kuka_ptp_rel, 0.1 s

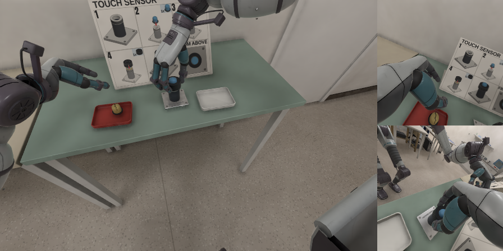R joints 147 53 -117 102 136 -64 -75, 676 -198 84, 0 -2 -100, -30 95 -2, 44, tips 23 24 153, 30 88 154, 6 90 153. L joints 78 39 -40 125 33 -69 96, 755 28 123, 26 -73 -64, -95 -32 -2, 33, tips 21 -21 153, 22 -95 155, 8 -55 92. Torso joints 278. Base. Camera 244 -34 440, 54 -28 -79, -46 -89 0

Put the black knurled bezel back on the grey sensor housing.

R: PTP_REL {A1 2.37, A2 1.28, A3 -2.69, A4 2.74, A5 -3.43, A6 5.85, A7 9.57}
R: GRIP(29.2)
L: GRIP(32.8)
